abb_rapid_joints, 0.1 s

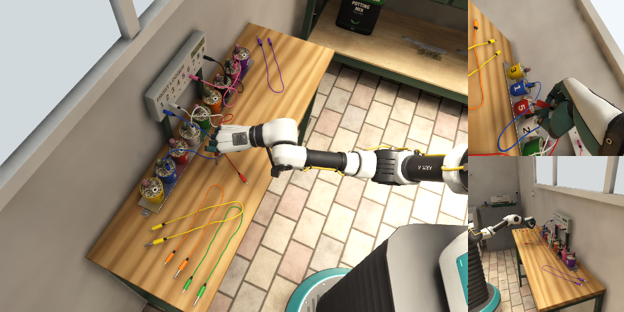R joints 7 29 101 18 -38 -21, 569 -406 150, 56 -35 -75, 82 40 42, 1, tips 19 35 105, 19 57 106, 7 45 62, -10 43 56, -22 42 51. Torso joints 429. Base. Camera 473 156 1064, 3 -50 -86, -100 -6 -1
MoveAbsJ [7.5,28.8,100.7,17.6,-37.8,-20.7], vmax, fine, tool0;
g_MoveTo 1.0;
Set_thumb [19.1,35.3,105.2];
Set_index [18.6,57.2,106.3];
Set_middle [6.6,45.3,62.3];
Set_ring [-10.1,43.1,56.1];
Set_little [-22.3,41.9,50.7];
Set_torso [429.3];
Set_base [0.0,0.0,0.0];

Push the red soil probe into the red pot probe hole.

MoveAbsJ [10.6,30.1,98.2,28.2,-36.3,-41.9], vmax, fine, tool0;
g_MoveTo 0.0;
Set_thumb [21.0,55.7,91.5];
Set_index [23.3,38.1,93.4];
Set_middle [6.7,45.3,62.4];
Set_ring [-10.2,43.2,56.0];
Set_little [-22.0,41.8,50.8];
Set_base [0.2,0.0,0.0];
